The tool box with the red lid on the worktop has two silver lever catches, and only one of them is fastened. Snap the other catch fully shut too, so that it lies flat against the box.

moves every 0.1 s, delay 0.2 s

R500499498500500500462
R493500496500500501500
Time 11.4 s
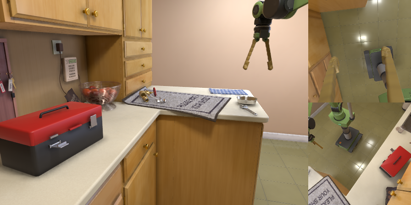C515 R625528518500600500599500484096e649429379

R483503491501501503500
R469507486502501505500
R458509480503501507500
R451511478502502509500
R449511476502502510500
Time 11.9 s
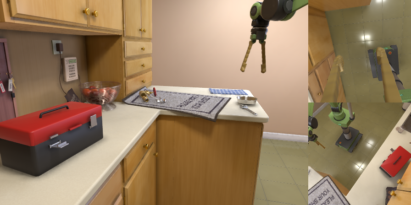C515 R615530514495600502598505483071e649429376

R449511477503502510500
R449511477503502509500
R448512476502501509500
R448512477502501510500
R449511477502502510500
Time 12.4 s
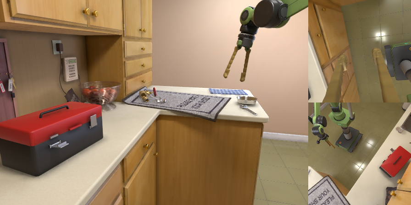C515 R589537502480598507596521480058e647427369

R449511477503502510500
R448512476503502510500
R449512476502502510500
R449511477502501510500
R449511478502501510500
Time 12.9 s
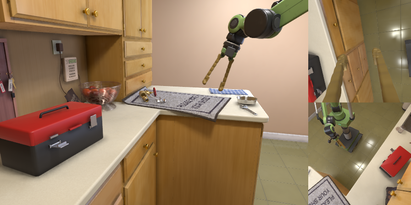C515 R562544491465593513590538479058e645427366

R449511477502502510500
R449512476503502509500
R449512477503502509500
R449512477502501510500
R450511477502501510500
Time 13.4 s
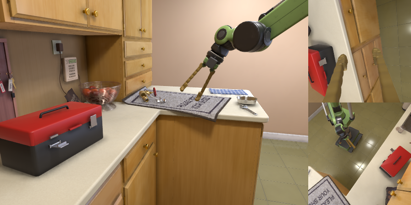C515 R538550481452586518583551478058e640427366

R449512477503502510500
R449512476503502509500
R449512477502501509500
R449512477502501509500
R450512477502502509500
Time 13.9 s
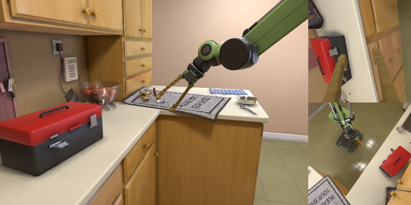C515 R508557468438574525571567479058e630430370

R450512477502502509500
R450512477503501509500
R450512477503501509500
R450512476502501509500
R450512477502502509500
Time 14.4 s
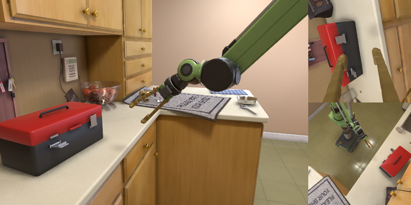C515 R482564457428562530559578480058e615435374

R450512477503502509500
R450512476503501509500
R451512476502501509500
R454511478502502509500
R456510479502502508500
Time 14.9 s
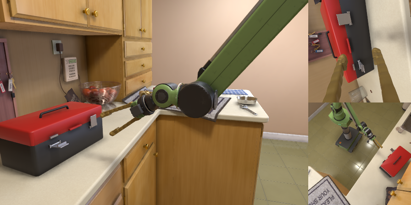C515 R455570445419548535545588483058e594445376

R463509482502501506500
R472507486502500505500
R483504490501500503500
R493501494
hold
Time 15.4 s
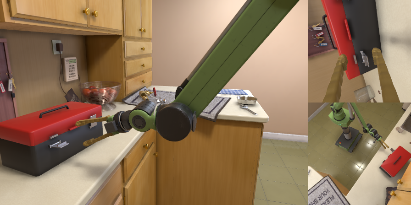C515 R436575437415536539533593485058e578456374

R500499498
hold
hold
hold
R500499497
R500499496
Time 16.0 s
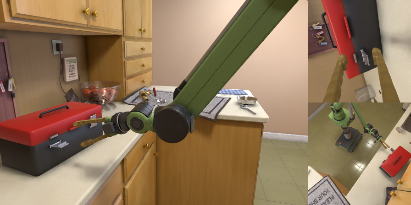C515 R435575437415536538533593485058e577457374

hold
R499500498
hold
R498501498
R494504495500499501500
R488508491499498501500
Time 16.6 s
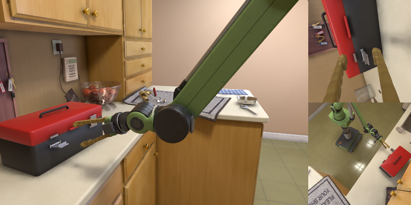C515 R435575436415536538533593485058e577457374

R482511489499497500500
R479513489499497500500
R479512491499496501500
R480509494498496501500
R477504501
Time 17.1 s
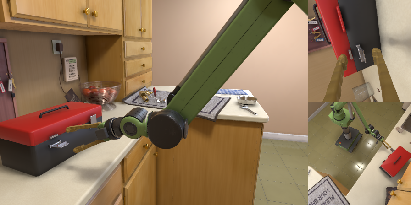C515 R428580433413536535533593485058e572462374

R474500507
R480492507
R490484503500500499500
R496479500499500497500
R496478499498500494500
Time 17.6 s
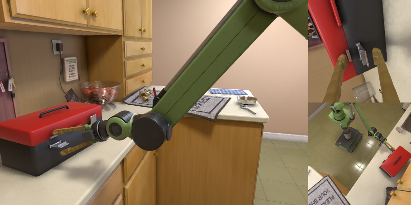C515 R416581435412536531533593484058e567468376

R494479501496500491500
R491482502494500488500
R488490504494500487500
R488498503495500488500
R491505503496500491500
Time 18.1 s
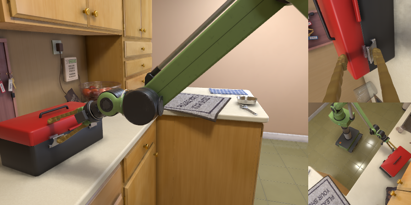C515 R413571436418549528545587479058e572462375

R493507502498500496476
R495503501
R495498501
hold
hold
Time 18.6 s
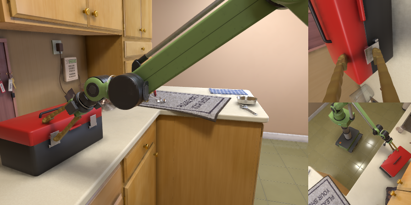C515 R409571438425561525556579474057e570464376

hold
hold
hold
hold
hold
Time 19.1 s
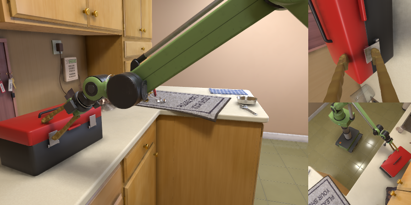C515 R408571438425562525556579474052e570465376

hold
R503494497501500500540
R508487495501500500540
R523480488500500501540
R537479482500500501540
R545483478501500501540
R547486477501500500535
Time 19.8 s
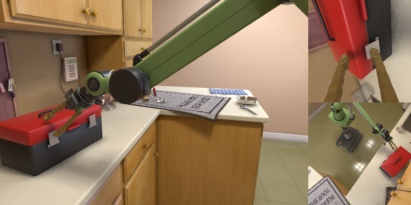C515 R413566436426562525556578474053e574460374

R543489479
R533493483
R517497490
R505499495
R500500498
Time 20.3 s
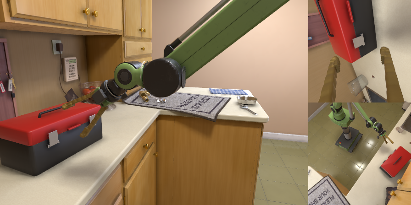C515 R435560426425561525556579474096e591445367

hold
hold
hold
hold
hold
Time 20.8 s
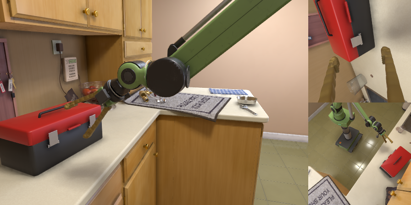C515 R437560425425561525556579474096e592444367

hold
hold
hold
hold
hold
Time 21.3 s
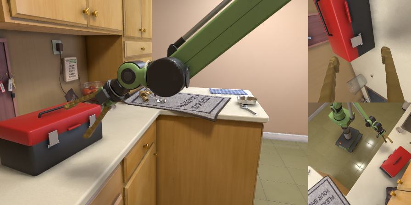C515 R437560425425561525556579474096e592444367

done
